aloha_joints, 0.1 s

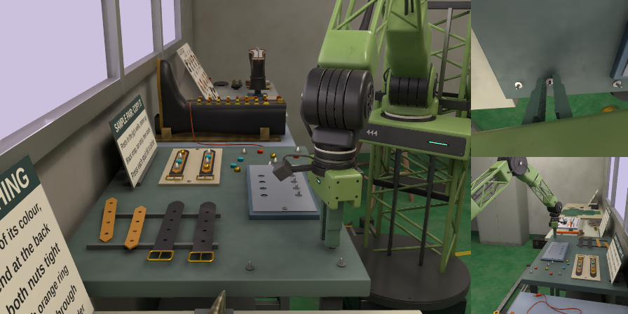R joints -13 51 82 0 47 54, 971 203 806, 0 0 -100, -66 -75 0, 14. Torso joints 553. Base. Camera 1618 528 1181, -74 -60 -30, -63 78 0
[-0.220, 0.894, 1.433, -0.003, 0.817, 0.946, 0.13, 0.553, 0.000, 0.000, 0.000]

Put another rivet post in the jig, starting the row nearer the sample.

[-0.220, 0.899, 1.435, -0.003, 0.809, 0.946, 0.13, 0.553, 0.000, 0.000, 0.000]
